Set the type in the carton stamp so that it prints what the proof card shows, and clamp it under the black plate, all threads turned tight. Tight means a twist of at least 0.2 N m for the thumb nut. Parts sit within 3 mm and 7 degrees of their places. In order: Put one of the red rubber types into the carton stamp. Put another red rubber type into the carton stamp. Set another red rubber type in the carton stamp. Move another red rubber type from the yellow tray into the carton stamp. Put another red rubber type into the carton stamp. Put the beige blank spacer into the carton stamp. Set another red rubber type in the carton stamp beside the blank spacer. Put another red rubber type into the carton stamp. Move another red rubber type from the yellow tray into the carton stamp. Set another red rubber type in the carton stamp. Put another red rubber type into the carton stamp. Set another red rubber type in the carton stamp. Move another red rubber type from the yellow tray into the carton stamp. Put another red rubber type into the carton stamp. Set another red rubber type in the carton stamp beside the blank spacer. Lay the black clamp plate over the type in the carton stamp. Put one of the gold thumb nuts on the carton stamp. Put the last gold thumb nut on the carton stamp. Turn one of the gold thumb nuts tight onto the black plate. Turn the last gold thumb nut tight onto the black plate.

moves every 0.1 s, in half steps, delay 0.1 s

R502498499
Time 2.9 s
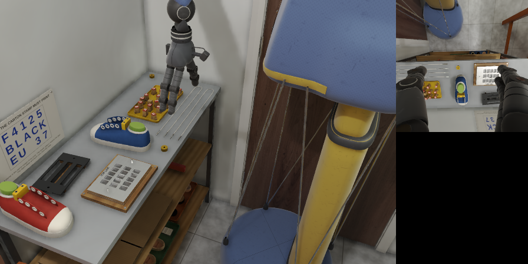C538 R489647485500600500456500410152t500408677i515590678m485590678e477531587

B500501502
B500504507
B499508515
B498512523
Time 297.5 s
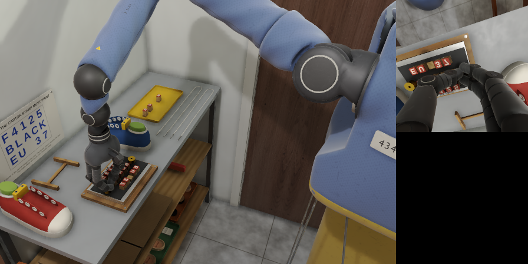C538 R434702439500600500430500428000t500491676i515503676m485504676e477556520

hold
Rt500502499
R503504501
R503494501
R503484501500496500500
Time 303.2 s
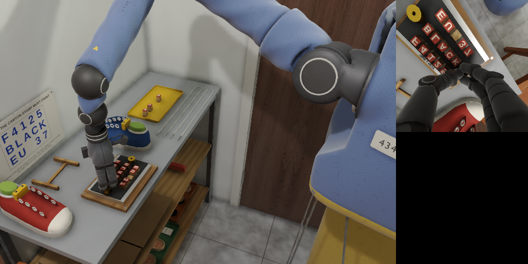C538 R433702439500600500537500407000t500492676i515503676m485505676e476550516

R507506502500600500500t500506498i500499500m500496500
R509506501500602500500t500516492i500491496m500489496
R508506499500602500500t500523487i500485492m500483492
R508506499502600499500t500518491i500489495m500488495
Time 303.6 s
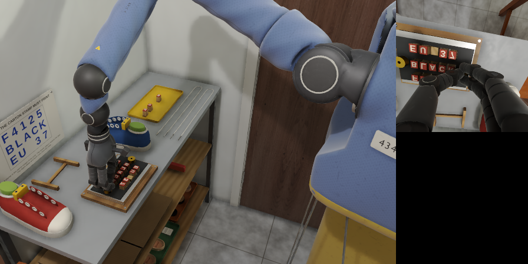C538 R434702439500600499465499406000t500494676i515503676m485504676e477554519

R506506500502582499500t500524486i500482491m500482491
R506506500500546500500i500483492
Ri500483492
Ri500483492
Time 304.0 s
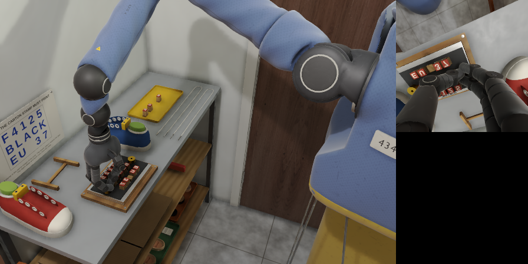C538 R434702439500600500427500432000t500494675i515503676m485503676e477557520

hold
R504500500
R504488500
R503480501500482500500m500483492
R501482502500444500500t500511494i500493497m500493497e501480491
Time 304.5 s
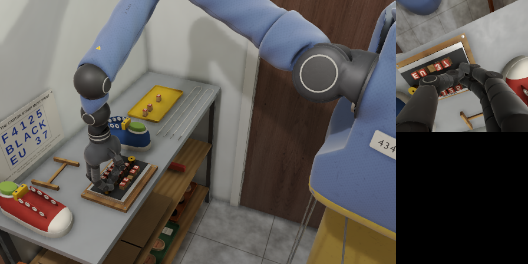C538 R434701439500600500428500431000t500495675i515502676m485503676e477556520

R499492503500414500500t500510495i500494497m500494497
R499498503500404500500i500494497m500494497
R496496501500402500500t500513494i500492496m500492496
R496496501500402500500t500514493i500491496m500491496
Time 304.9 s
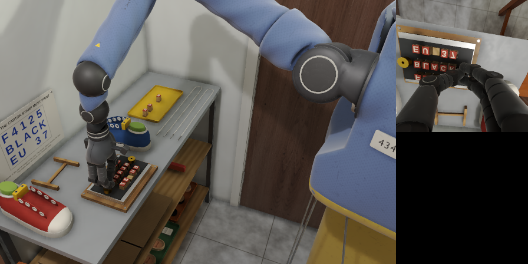C538 R434700439500600500481500402000t500494675i515503677m485503677e478552518

R496496500500402500500t500513493
R497498499501402502500t500510495i500493497m500493497
R499498496501402502500t500507496i500496498m500496498
R500496496500402500500t500504498i500499500m500499500
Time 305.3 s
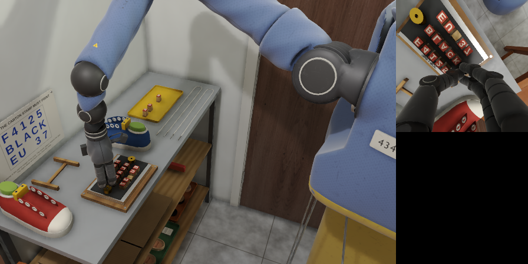C538 R432700439500600500551500414000t500494676i515503677m485503677e477549516

R499496496500402500500t500501499i500501500m500501500
R500498496500400500500t500499500i500503501m500503501e494482479
R500496496500402500500
R502496495500400500500m500501500
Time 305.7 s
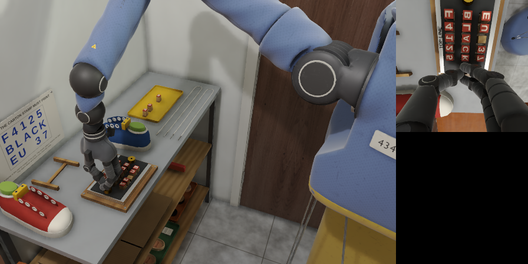C538 R432700438500600500595500470000t500493676i515505677m485505677e476545512

R502496495500400500500i500501500
R504498494500402500500t500501499
R504498494500402500500
R507498495498400501500
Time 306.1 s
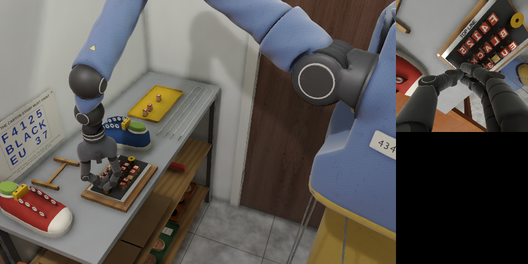C538 R432700437501600501591499541000t500493675i515506677m485506677e475541507

R507496495498400501500
R507496497500400500500t500501500e496476472
R507496497500398500500e495476470
R508496499500400500500i500499500e496478474
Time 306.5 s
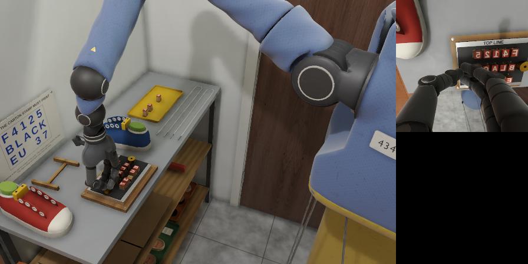C538 R432700436501600501539499592000t500493675i515506677m485506677e474535502

R509496501498400501500e499476475
R509498501498402501500m500499500
R507498502500402500500
R507496502500400500500
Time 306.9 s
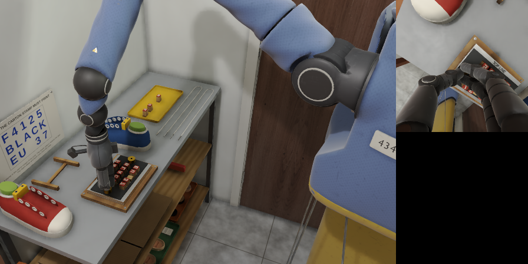C538 R434700436500600500468500595000t500493676i515506677m485506677e474529495

R508496503500402500500
R508498505500406500500
R505508502500438500500
R503520501498480501500
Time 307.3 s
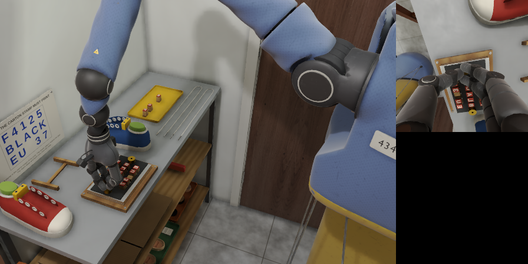C538 R435700437500600501415500552000t500493676i515505677m485505677e474524489

R500518500498530501500
R501508497500572500500
R500508496500592500500
R499508496500592500500e492538529
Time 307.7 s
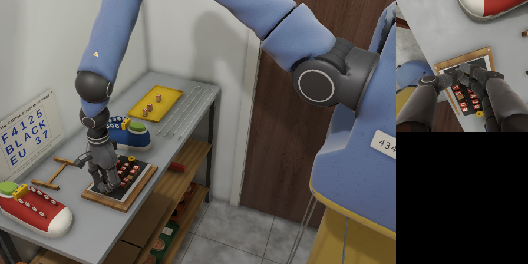C538 R434702437500600501433499574000t500492676i515504676m485504676e473527491

R501516497500570500500e489536521
R502524499498546501500e484538515
R499526498498546501500t500505498i500499501m500498501
R497524499499558498500t500514493i500492497m500491497
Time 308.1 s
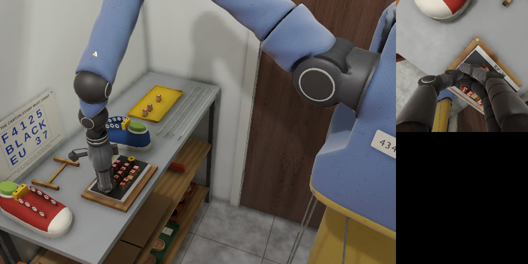C538 R433702436500600500473499596000t500492676i515503675m485504675e473531495

R496524500499566498500t500523487i500485494m500484494
R494524500498568501500t500524487i500484493m500483493
R494524500499568503500t500524487i500483493m500482493
R493522503500570500500
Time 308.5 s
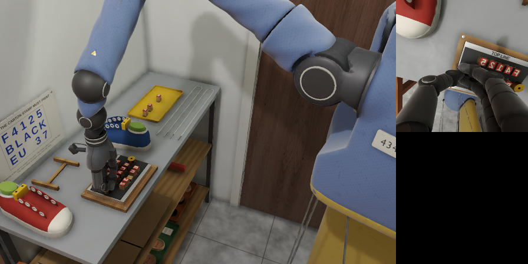C538 R433702437501600500513500599000t500494675i515502675m485503675e473535499

R491522504500568500500
R491522505501568502500i500485493
R496522506503568501500i500486493m500485493
R497522508503564501500
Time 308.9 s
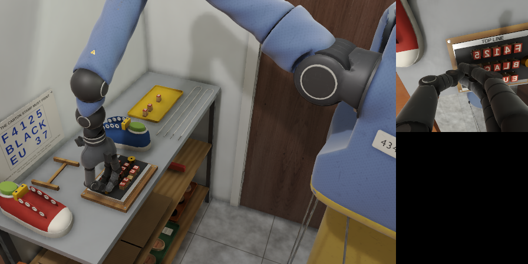C538 R432702437501600499562500578000t500495675i515501675m485502675e473539504

R498522507503542501500
R498522507
hold
hold
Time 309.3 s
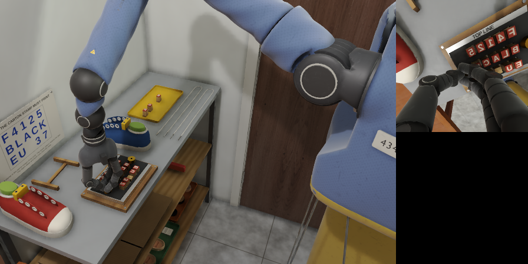C538 R431702437501600499579500562000t500495675i515501675m485503674e473542506

R498496507i500485493m500483493
R499472509
R505466509500494500500i500485492m500485493e516468496
R515470511501480502500t500516492i500490496m500490496
R520484524501458502500t500515492i500491496
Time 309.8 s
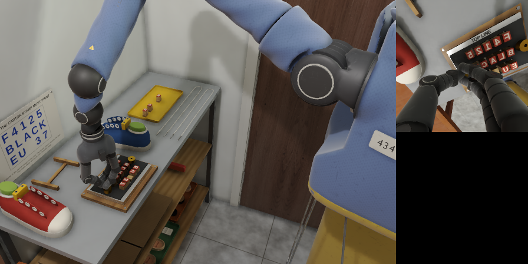C538 R431699439501600500578499563000t500495675i515502676m485502676e476537506

R523492538500438500500t500514493i500492496m500492496
R526498552500422500500t500512494i500494497m500493497
R529500558500412500500i500493497
R529498559500408500500i500493497
